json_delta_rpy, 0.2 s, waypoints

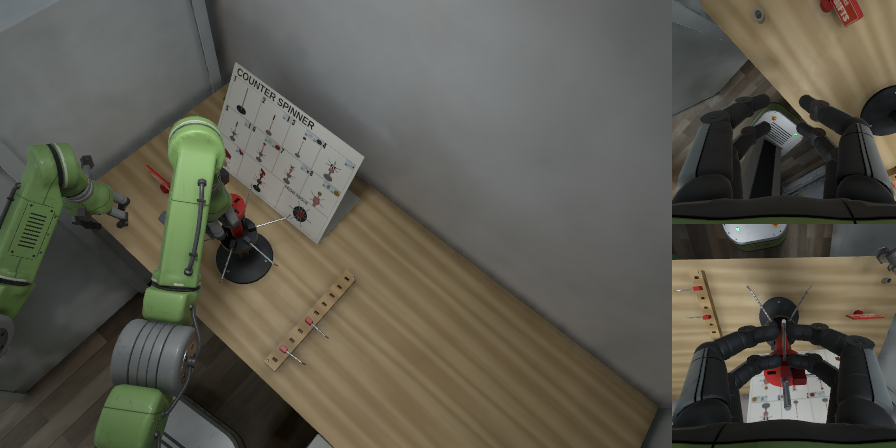R 571 60 1126, -6 7 -100, 13 99 7, 7, tips 18 -12 130, 18 11 130, -18 11 130, -18 -11 130. L 486 314 988, 7 5 -100, 64 -77 0, 31, tips 18 24 147, 18 -23 147, -18 -24 147, -18 24 147. Base. Camera 354 -302 1938, 40 17 -90, 54 -84 8

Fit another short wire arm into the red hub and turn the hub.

{"right": {"position": {"x": -1.1, "y": -18.7, "z": 24.3}, "rotation": {"roll": 3.1, "pitch": -0.9, "yaw": 3.5}, "grip": 0.09, "thumb": {"thumb_x": 0.0, "thumb_y": -2.1, "thumb_z": 1.0}, "index": {"index_x": 0.0, "index_y": 1.9, "index_z": 0.0}, "middle": {"middle_x": 0.0, "middle_y": 2.4, "middle_z": 0.0}, "ring": {"ring_x": 0.0, "ring_y": -2.6, "ring_z": 0.0}}, "left": {"position": {"x": 0.1, "y": 0.0, "z": 0.1}, "rotation": {"roll": 0.3, "pitch": 0.0, "yaw": 0.0}, "thumb": {"thumb_x": 0.0, "thumb_y": -0.7, "thumb_z": -0.2}, "index": {"index_x": 0.0, "index_y": 0.0, "index_z": -0.5}, "middle": {"middle_x": 0.0, "middle_y": 0.7, "middle_z": -0.1}, "ring": {"ring_x": 0.0, "ring_y": 0.0, "ring_z": -0.3}}, "base": {"forward": -0.6, "left": -0.5, "turn_left": 0.0}}
